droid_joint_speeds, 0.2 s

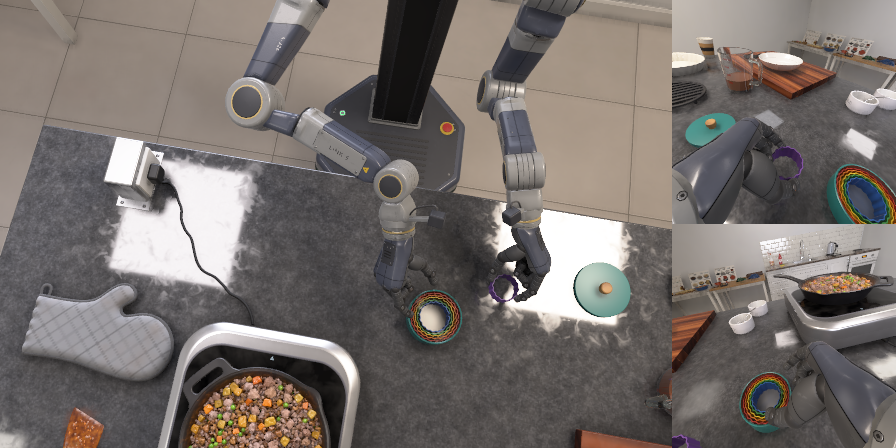R joints 13 67 -83 79 19 -59 121, 635 68 102, 34 62 -71, 88 -47 1, 42, tips 15 8 125, 15 86 126, 7 43 74, -10 40 65, -22 39 59. L joints -9 18 10 104 -17 -69 70, 587 235 79, 59 -34 -74, -50 -87 0, 31, tips 15 -15 124, 15 -77 125, 6 -44 65, -9 -40 58, -21 -40 53. Torso joints 629. Base. Camera 818 -71 1243, -25 -4 -97, -16 99 0

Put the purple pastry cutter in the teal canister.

[0.67, -0.19, -0.10, 0.85, -0.26, -0.27, 0.20, 0.57, 0.000, 0.000, 0.000, 0.000, 0.000, 0.000, 0.000, 0.000, 0.000, 0.000, 0.000, 0.000, 0.000, 0.000, 0.000, -0.34, 0.42, -0.21, -0.43, -0.43, -0.12, 0.46, 0.84, 0.000, 0.000, 0.000, 0.000, 0.000, 0.000, 0.000, -0.003, -0.008, 0.000, 0.000, 0.000, -0.001, -0.003, -0.006, 0.003, 0.000, 0.000, 0.00]
